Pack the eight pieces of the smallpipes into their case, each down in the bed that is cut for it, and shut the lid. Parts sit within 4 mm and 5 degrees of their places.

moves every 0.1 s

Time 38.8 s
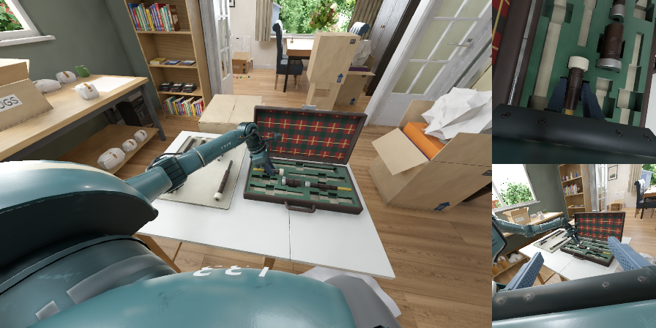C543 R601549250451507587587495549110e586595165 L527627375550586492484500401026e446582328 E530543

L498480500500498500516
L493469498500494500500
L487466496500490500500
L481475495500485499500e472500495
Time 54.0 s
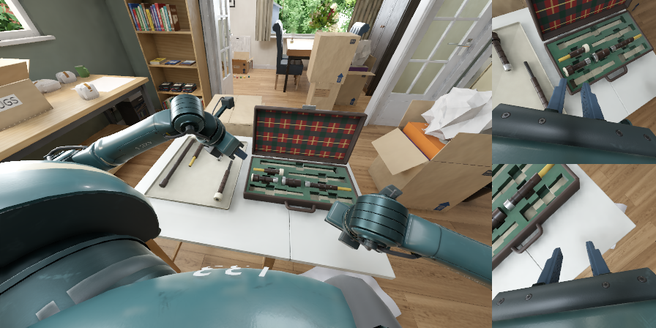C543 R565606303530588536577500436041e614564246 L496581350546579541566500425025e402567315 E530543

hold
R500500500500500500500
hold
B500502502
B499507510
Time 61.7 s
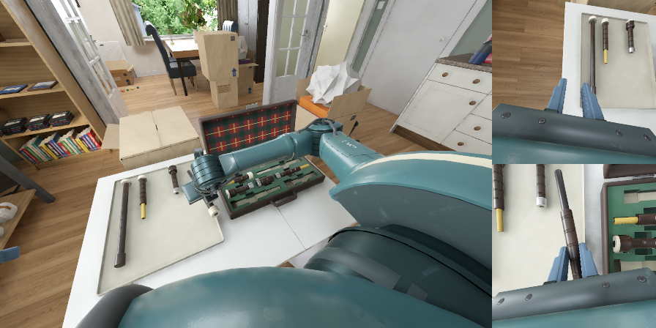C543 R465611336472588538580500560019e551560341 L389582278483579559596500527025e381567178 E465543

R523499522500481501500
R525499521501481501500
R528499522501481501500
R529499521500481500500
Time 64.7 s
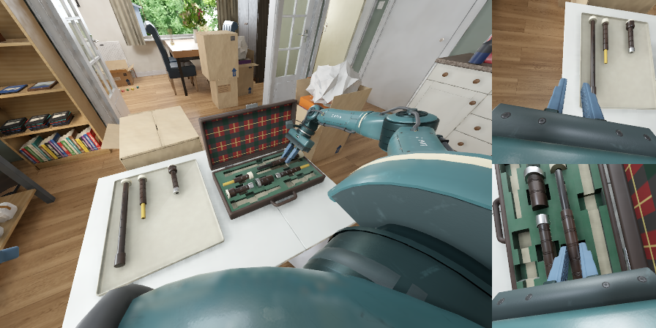C543 R541620387454586479457500591019e587550330 L389581278483579559596500527025e381567178 E465543

R500505498
R500505499
R500505500
R500506500
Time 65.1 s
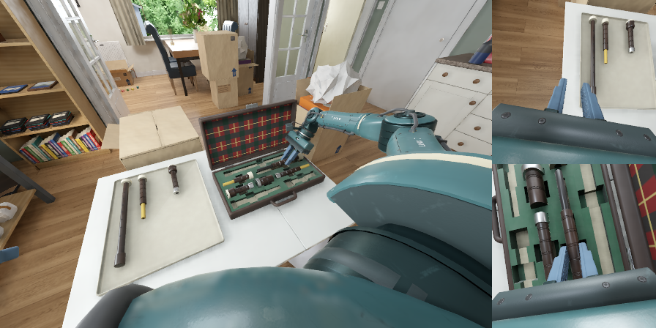C543 R541623387454586479458500591019e587551330 L389581278483579559596500527025e381567178 E465543

R500506500
R500505500
R500505500
R500505500
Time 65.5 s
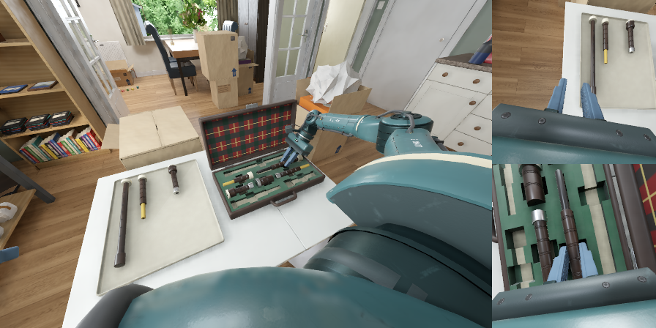C543 R541625387454586479458500591019e586552330 L389581278483579559596500527025e381567178 E465543

R500504500
R500502500
hold
hold
R500500500500500500515
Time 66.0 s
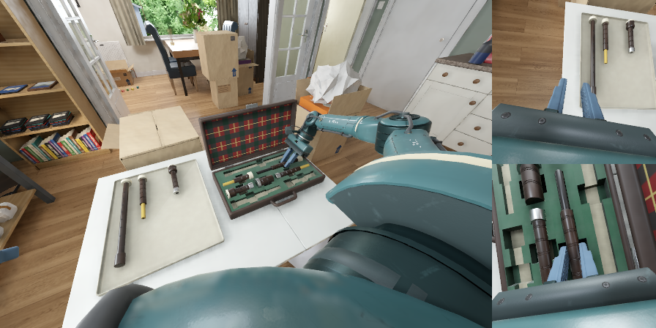C543 R541626387454586479458500591019e586552331 L389581278483579559596500527025e381567178 E465543

R500500500499500500505
hold
R500500500500500500500
hold
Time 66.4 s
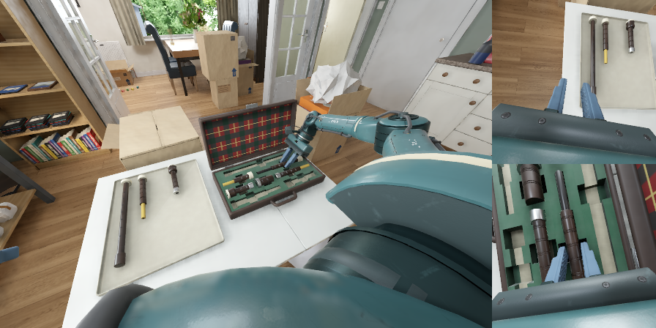C543 R541626387454586478458500591024e586552331 L389581278483579559596500527025e381567178 E465543

hold
R500500500
R500499500
R500491500
R498482499500501500518
R492471496500503500500
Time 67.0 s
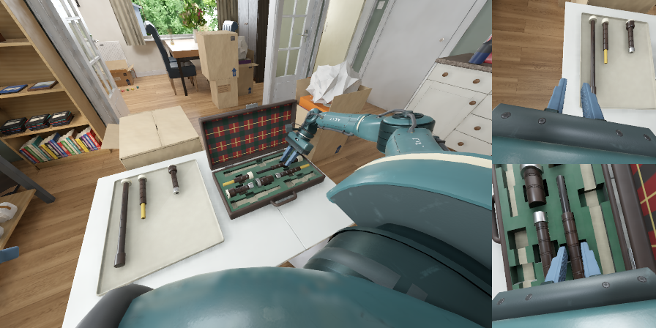C543 R541622387454586479458500591027e587551330 L389581278483579559596500527025e381567178 E465543

R484465492500507501500
R472472488500512501500
R461485484499516501500
R456495482499518501500
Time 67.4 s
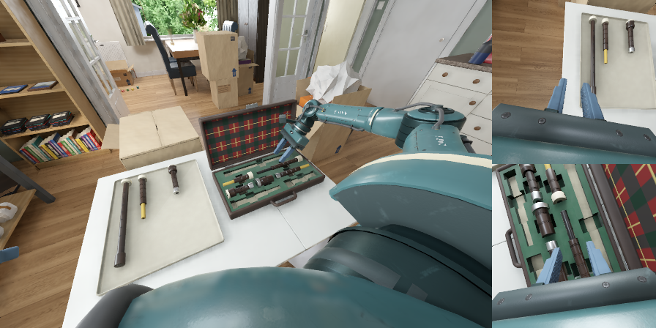C543 R530612382451586486473500596042e593546326 L389581278483579559596500527025e381567178 E465543

R455499483500518502500
R455500484500518502500
R455500486499518501500
R455500488499519501500e491499508
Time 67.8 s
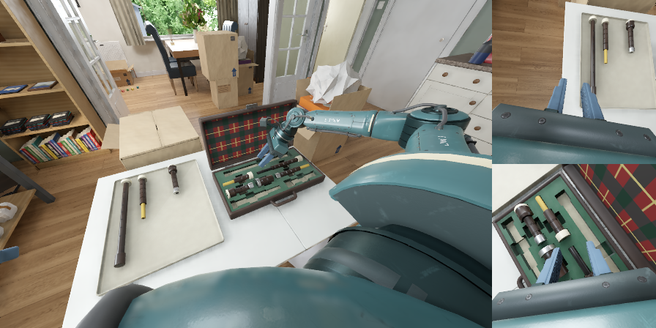C543 R510611375448585500499500600042e593546326 L389581278483579559596500527025e381567178 E465543

R455500489500519502500
R454500489500518502500
R454501489500518501500
R454501490500519501500
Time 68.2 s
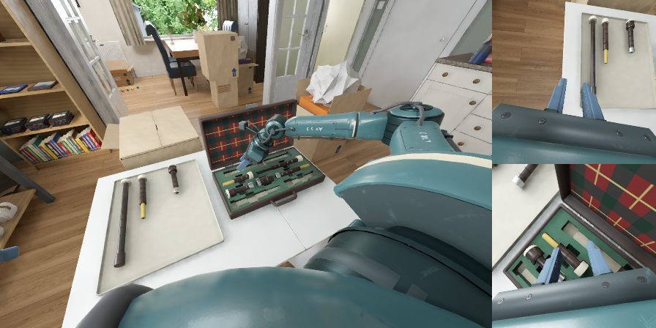C543 R491612371448584514526500597042e586547332 L389581278483579559596500527025e381567178 E465543

R454500492500519501500
R455500493500519501500
R454500493500519501500
R454501493500519501500
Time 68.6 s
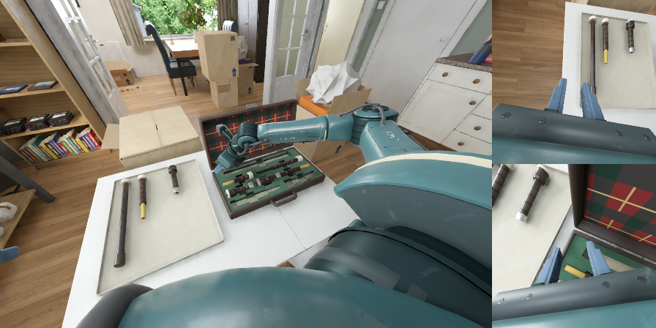C543 R471612367453583528551500586042e570551339 L389581278483579559596500527025e381567178 E465543

R455501494501519500500
R455501494501519500500
R454500493501518501500e443508505
R454501493501518501500
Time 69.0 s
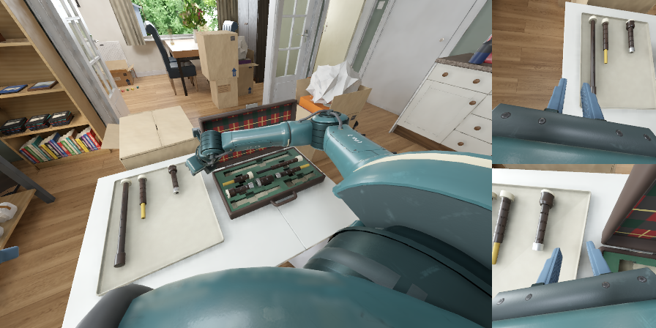C543 R452612364462583541573500569042e547557342 L389581278483579559596500527025e381567178 E465543

R454501494501518501500
R457505493501518501500
R461507493501516500500
R471508495501512500500
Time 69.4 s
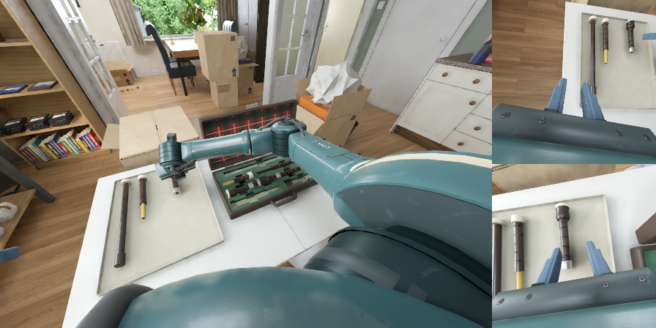C543 R433614361473582550588500548042e523561339 L389581278483579559596500527025e381567178 E465543

R481507497501507501500
R492505499500503501500
R497502499500501500500
hold
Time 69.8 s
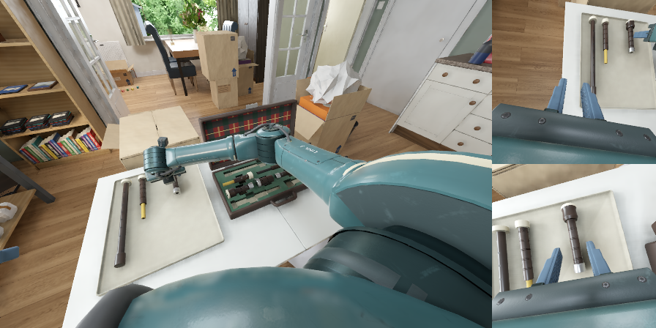C543 R428616360476582552591500541042e516562336 L389581278483579559596500527025e381567178 E465543

hold
hold
hold
R501500500
hold
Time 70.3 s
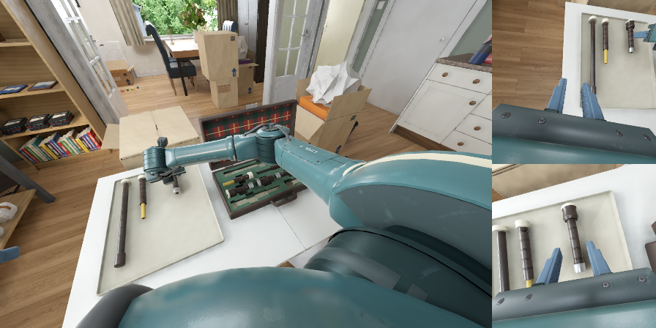C543 R428616360476582553591500542042e516562336 L389581278483579559596500527025e381567178 E465543

hold
hold
R499506503
R498512505499501500500
R496519508
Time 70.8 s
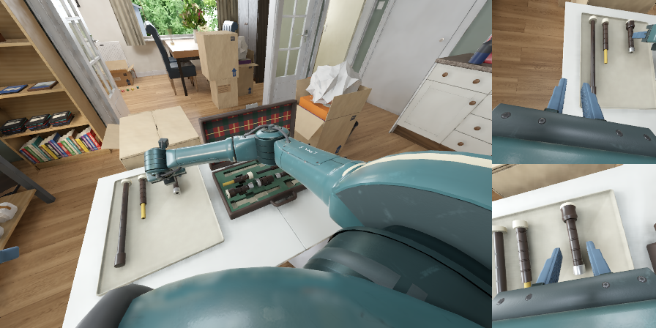C543 R428619361477582552591500541042e515563335 L389581278483579559596500527025e381567178 E465543

R495522510500501500500
R495522511
R495518509
R497513507
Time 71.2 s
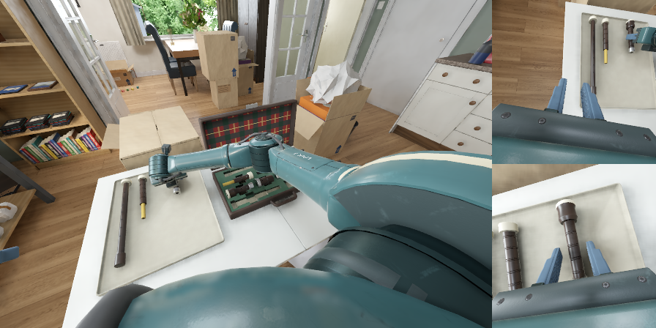C543 R426627366477582552592500540042e512567332 L389581278483579559596500527025e381567178 E465543

R498510504
R499506503
hold
hold
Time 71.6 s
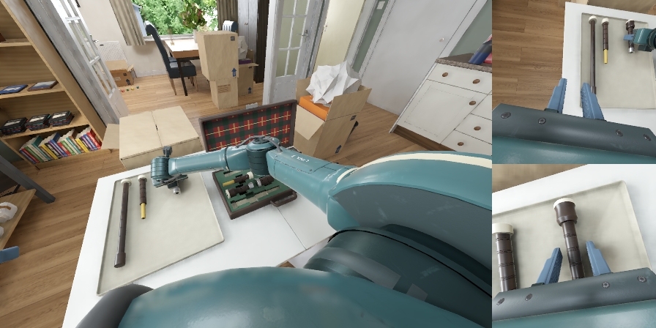C543 R425630367477582552592500540042e511568331 L389581278483579559596500527025e381567178 E465543

hold
hold
R500500500500500500471
hold
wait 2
